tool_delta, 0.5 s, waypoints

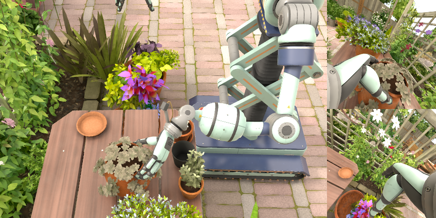R -100 712 1010, 0 100 0, -100 0 4, 96, tips 15 -12 123, 21 106 124, 4 106 125, -13 107 122. L -88 952 533, -85 52 -5, -8 -4 100, 96, tips 14 6 124, 20 -114 119, 4 -111 122, -12 -106 121. Camera 1738, 0 79 61, 100 0 0

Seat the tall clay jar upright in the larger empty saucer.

R500501501 L526491519497483495492t502476503i500519505m501512502r499503501
